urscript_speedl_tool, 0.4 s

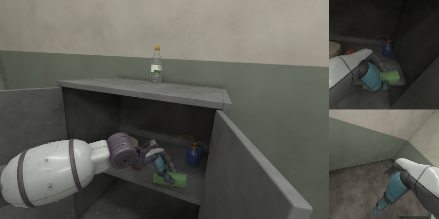R 370 -222 18, 0 100 0, 97 0 25, 119, tips 21 -14 152, 30 130 154, 6 130 155. L 56 406 504, 63 77 -8, -13 0 -99, 29, tips 21 -33 152, 30 -82 154, 6 -83 154. Camera 986, 2 26 97, 100 -7 0

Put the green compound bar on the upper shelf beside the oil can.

speedl(in_tool([0.000, 0.000, 0.000, 0.00, 0.00, 0.00]), a=5) # right
rq_move(0) # right
set_thumb([0.000, 0.000, 0.000]) # right
set_index([0.000, 0.000, 0.000]) # right
set_middle([0.000, 0.000, 0.000]) # right
speedl(in_tool([0.035, -0.182, 0.135, 0.08, 0.00, -0.09]), a=5) # left
rq_move(225) # left
set_thumb([0.000, 0.000, 0.000]) # left
set_index([0.000, 0.000, 0.000]) # left
set_middle([0.000, 0.000, 0.000]) # left
